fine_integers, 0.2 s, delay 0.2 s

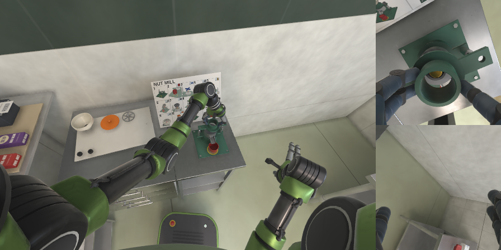R 388 -392 246, 69 -38 -62, 55 -30 78, 126, tips 0 -75 146, 12 74 147, -12 74 147. L 611 -100 169, 1 1 -100, -26 -96 -1, 48, tips 0 33 145, 12 -32 146, -12 -31 146. Base. Camera 104 3 918, 54 4 -84, 7 -100 0
38790,-39191,24625,19850,11752,5656,12610,0,-7489,14557,1151,7369,14671,-1152,7369,14671,61131,-9975,16904,-31013,4161,-137,4764,0,3302,14455,1152,-3213,14643,-1151,-3133,14609,0,0,0

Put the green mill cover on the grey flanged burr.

38787,-39197,24629,19850,11750,5660,12610,0,-7483,14560,1152,7360,14675,-1151,7360,14675,61134,-9690,16972,-31010,4163,-140,3297,0,1795,14151,1152,-1834,14348,-1152,-1854,14316,1,-1,2
